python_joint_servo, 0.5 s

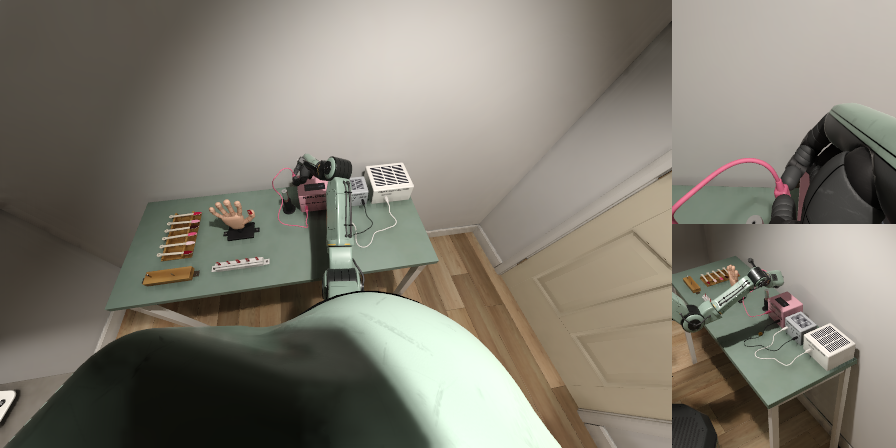R joints -27 27 90 33 -74 21, 601 452 208, -29 62 -73, 91 42 -1, 0, tips 22 42 128, 24 69 131, 8 55 75, -14 52 67. Torso joints 646. Base. Head 25 56. Camera 95 31 834, 50 24 -83, 43 -90 0
arm.servo_j([-0.472, 0.480, 1.578, 0.572, -1.296, 0.371])
arm.gripper.move(0.000)
arm.move_thumb(0.022, 0.042, 0.128)
arm.move_index(0.024, 0.069, 0.131)
arm.move_middle(0.008, 0.055, 0.075)
arm.move_ring(-0.014, 0.052, 0.067)
torso.move(0.646)
base.move(0.000, 0.000, 0.000)
head.move(0.443, 0.978)

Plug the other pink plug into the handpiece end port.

arm.servo_j([-0.475, 0.464, 1.498, 0.604, -1.193, 0.336])
arm.move_thumb(0.025, 0.057, 0.120)
arm.move_index(0.027, 0.053, 0.121)
